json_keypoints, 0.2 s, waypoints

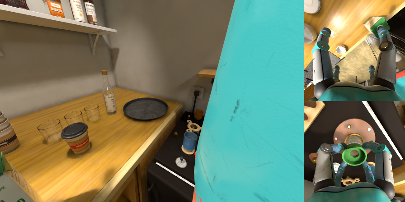R 12 -445 86, 0 1 -100, 100 -2 0, 54, tips 0 -33 123, 34 0 123, 0 34 123, -34 0 123. L 477 103 428, 0 0 -100, 0 -100 0, 126, tips 0 73 123, 73 0 123, 0 -73 123, -73 0 123. Base. Head -58 25. Camera 125 -78 445, 48 -77 -42, -85 -53 0
{"right": {"points": [11.7, -446.2, 206.5, -25.3, -444.5, 86.4, 49.1, -445.9, 86.5], "thumb": [0.0, -33.3, 122.5], "index": [33.6, 0.0, 122.8], "middle": [0.0, 34.4, 123.0], "ring": [-34.2, 0.0, 122.8]}, "left": {"points": [477.6, 103.3, 547.8, 477.4, 30.3, 427.8, 477.4, 176.4, 427.8], "thumb": [0.0, 72.7, 123.1], "index": [72.8, 0.0, 123.1], "middle": [0.0, -72.8, 123.1], "ring": [-72.8, 0.0, 123.1]}, "base": [0.0, 0.0, 0.000], "head": [-1.010, 0.436]}

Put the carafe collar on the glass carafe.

{"right": {"points": [11.6, -446.3, 206.2, -28.0, -444.5, 86.1, 51.7, -446.0, 86.2], "thumb": [0.0, -36.6, 122.5], "index": [36.9, 0.0, 122.8], "middle": [0.0, 37.8, 123.0], "ring": [-37.5, 0.0, 122.8]}, "left": {"points": [477.5, 103.2, 547.8, 477.4, 30.2, 427.8, 477.4, 176.3, 427.8]}}
